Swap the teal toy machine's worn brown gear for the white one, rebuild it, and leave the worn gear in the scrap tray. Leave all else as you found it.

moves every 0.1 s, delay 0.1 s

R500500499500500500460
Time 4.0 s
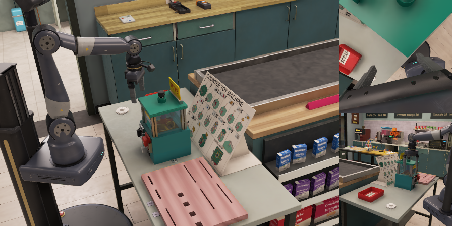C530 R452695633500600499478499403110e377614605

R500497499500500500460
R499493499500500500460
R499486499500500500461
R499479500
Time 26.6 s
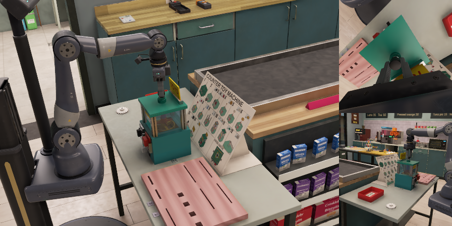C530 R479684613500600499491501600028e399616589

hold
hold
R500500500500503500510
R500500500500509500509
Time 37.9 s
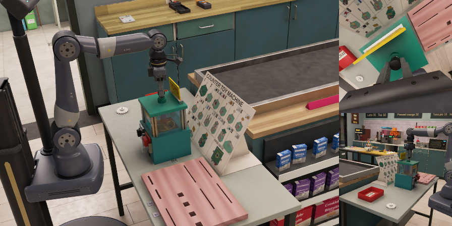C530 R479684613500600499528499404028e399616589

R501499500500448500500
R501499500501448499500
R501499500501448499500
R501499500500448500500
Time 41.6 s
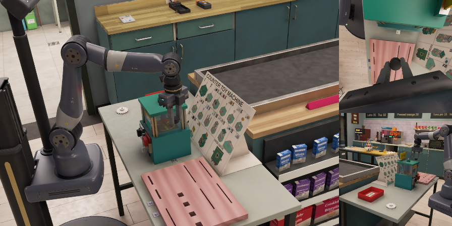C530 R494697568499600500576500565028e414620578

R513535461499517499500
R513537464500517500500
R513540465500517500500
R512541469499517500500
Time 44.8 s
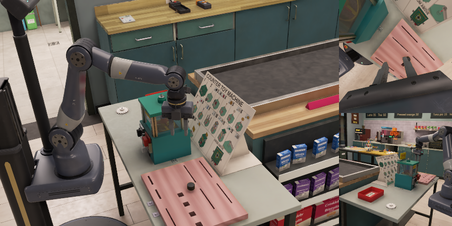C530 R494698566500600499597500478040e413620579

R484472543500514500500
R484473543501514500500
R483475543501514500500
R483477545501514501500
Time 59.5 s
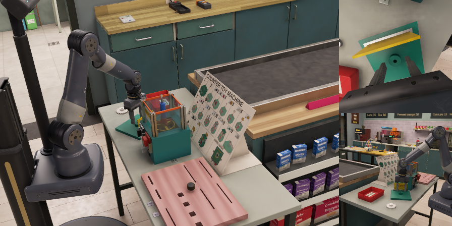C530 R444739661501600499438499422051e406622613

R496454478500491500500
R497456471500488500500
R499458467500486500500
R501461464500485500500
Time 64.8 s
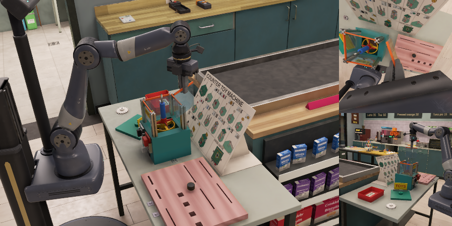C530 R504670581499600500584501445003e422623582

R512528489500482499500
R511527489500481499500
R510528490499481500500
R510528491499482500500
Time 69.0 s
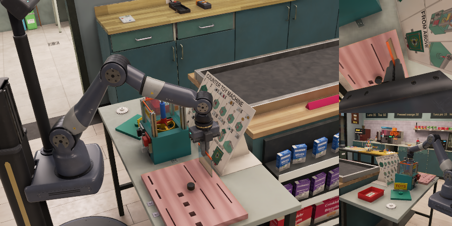C530 R519730568499600500593501536004e443638576

R499500500
hold
R499498500
R499492500
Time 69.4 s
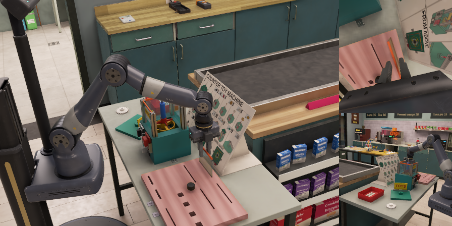C530 R519731568499600499593501536022e443638576

R499484500
R498471500
R496459502
R488453508
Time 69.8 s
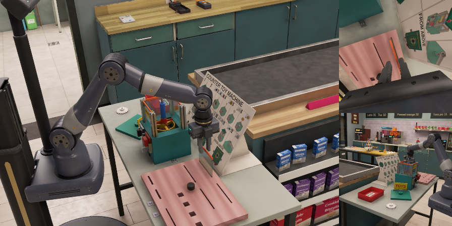C530 R519722568499600499593501536022e439634577

R478455514
R469459519
R464465522
R460469526
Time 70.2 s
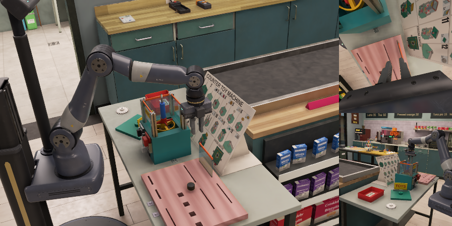C530 R509703575500600499593501536022e425625581

R458473527
R457477528
R456481528501500501500
R455483529
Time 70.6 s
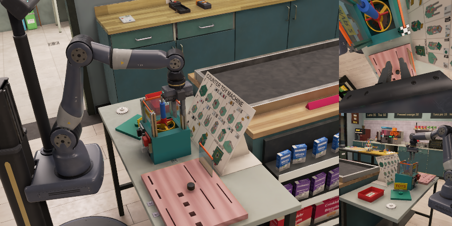C530 R492692588500600498593501536022e407617585

R455486529
R455491530
R456496529
R464503523
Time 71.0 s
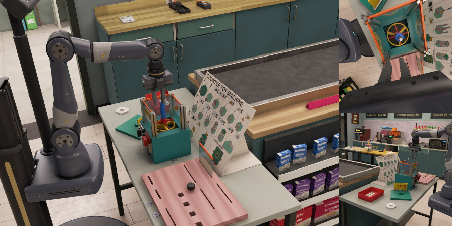C530 R473687601500600499593501536022e390614585

R474511516
R488520508
R496525503
R500523500
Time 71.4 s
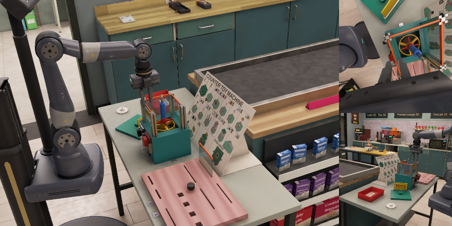C530 R464694608499600499593501536022e386614585

R500516499
R500508499
hold
hold
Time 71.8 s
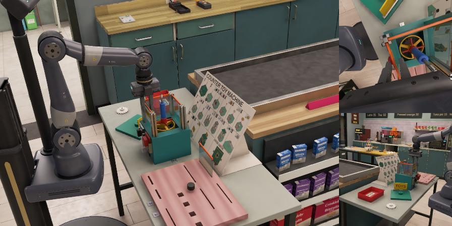C530 R464700608499600499593501536022e388614585

hold
hold
R500500499
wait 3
R500500499
R500501498500500500478
hold
hold
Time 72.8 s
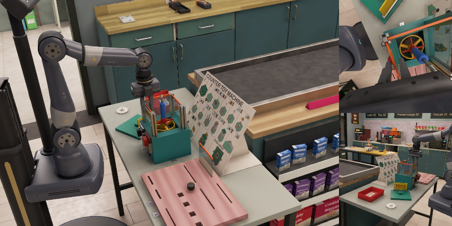C530 R464700607499600499593501536014e388614585

hold
hold
hold
R500498499
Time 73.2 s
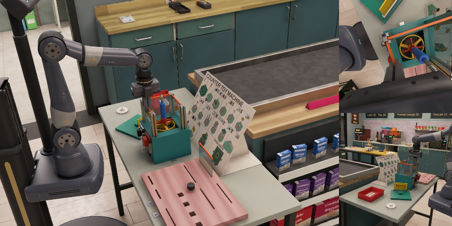C530 R464700607499600499593501536003e388614585

R500493499
R500486500
R500475500
R499464499
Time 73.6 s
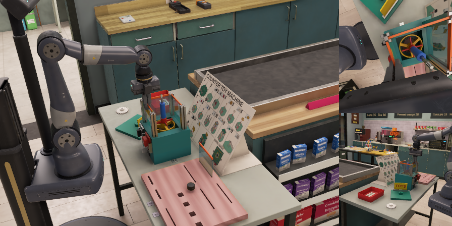C530 R464694607499600499593501536003e386614585

R499456499
R500454500
R500454500
R501455499
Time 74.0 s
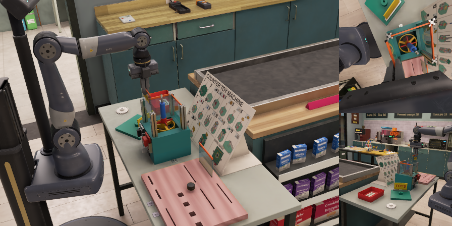C530 R464674607499600499593501536003e384614584

R503463496
R507472491
R516483481
R526492472
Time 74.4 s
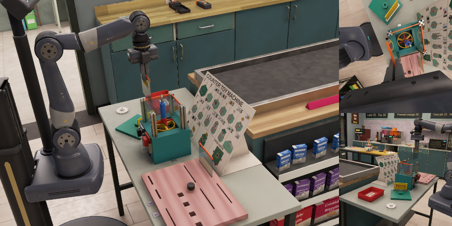C530 R467662603499600499593501536003e387614584

R531505467
R532517465500500499500
R530525467
R528530468
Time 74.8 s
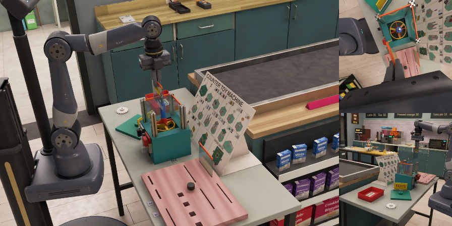C530 R480667588499600500593501535003e397615584

R526535470
R524537473
R522539475
R521541476
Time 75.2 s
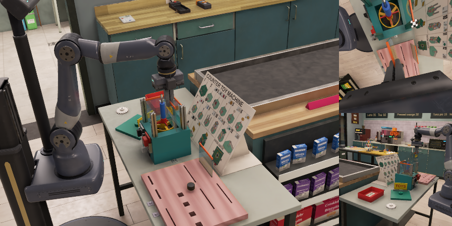C530 R490683576499600500593501536003e407618581

R520542478
R519543480
R517544481
R515545482
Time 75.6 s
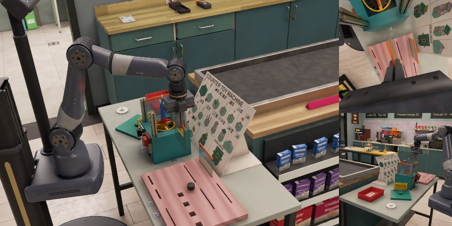C530 R498702567499600500593501536003e418622578

R513542485
R510537489
R505527494
R502517496
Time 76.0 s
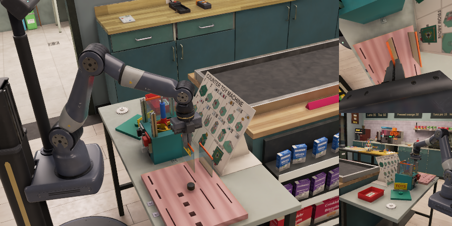C530 R503719562499600500593501536003e427626575

R500507498
hold
hold
hold
hold
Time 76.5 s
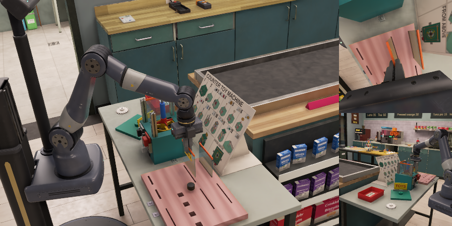C530 R503721561500600500593501536003e428627575

R499509500
R499517500
R499516500
R500509500
hold
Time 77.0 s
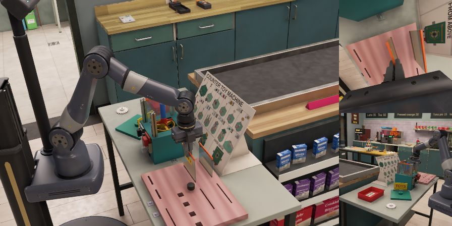C530 R503727561499600500593501536003e430628574

R499501500
hold
hold
R499502500
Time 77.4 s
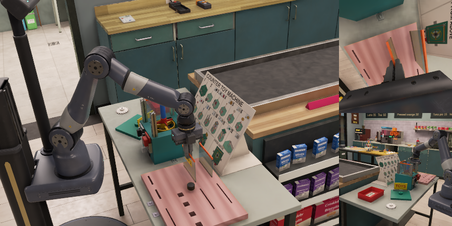C530 R503728561500600500593501536003e430628574

R499506500
R499507500
R499506500
hold
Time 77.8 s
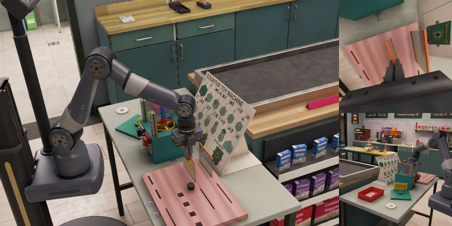C530 R503730561500600500593500536003e431629574

hold
hold
R500500499500500500519
hold
hold
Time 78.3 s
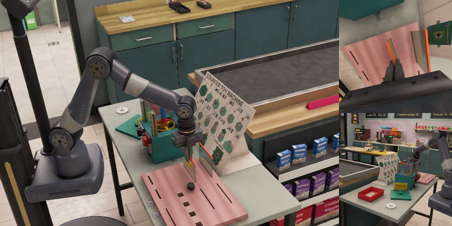C530 R503731561500600500593501536011e432629574

R499499500
hold
hold
R499496500
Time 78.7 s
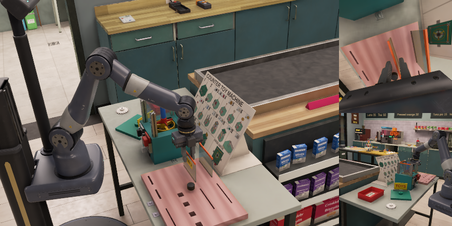C530 R503731561500600500593501536022e432629574

R499490500
R499480500
R499468500
R494460504500500500514
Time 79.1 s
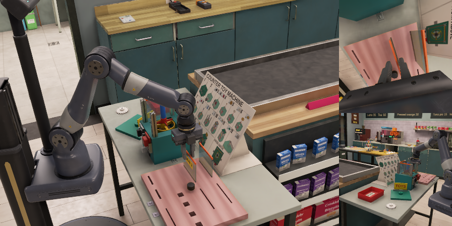C530 R503725561500600500593500536022e428627575

R487456510
R479457517
R474460522
R470465525
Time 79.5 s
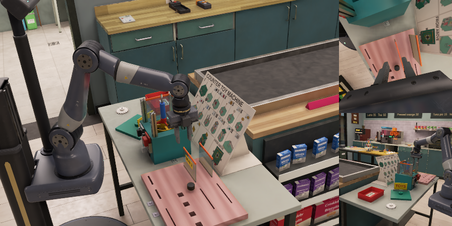C530 R497706567500600499593500536036e416621579

R467468527
R466473528
R465476530
R466480529
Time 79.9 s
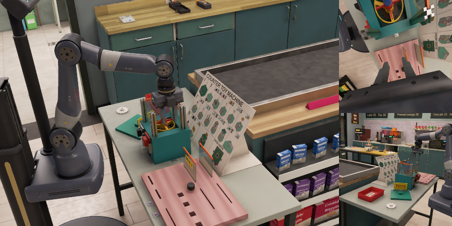C530 R483693580500600499593500536036e399616583

R467485528
R473494522
R482504514
R491515507
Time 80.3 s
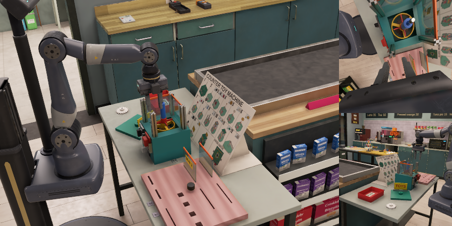C530 R471689591500600499593500536036e388614584

R497523503
R500524500
R500518499
R500510499
